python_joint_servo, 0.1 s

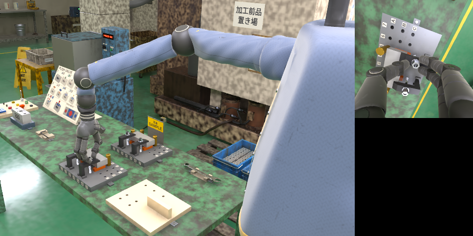R joints 91 28 -115 69 -67 11 46, 931 -264 87, -1 2 -100, 7 100 2, 22, tips 0 -23 176, 15 22 178, -15 22 178. Torso joints 841. Base. Camera 49 773 825, 38 -84 -38, -90 -42 4
arm.servo_j([1.594, 0.493, -2.005, 1.198, -1.173, 0.184, 0.803])
arm.gripper.move(0.022)
arm.move_thumb(0.000, -0.023, 0.176)
arm.move_index(0.015, 0.022, 0.178)
arm.move_middle(-0.015, 0.022, 0.178)
torso.move(0.841)
base.move(0.000, 0.000, 0.000)

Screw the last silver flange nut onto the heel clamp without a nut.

arm.servo_j([1.613, 0.476, -2.046, 1.195, -1.159, 0.206, 0.591])
arm.move_middle(-0.015, 0.022, 0.177)
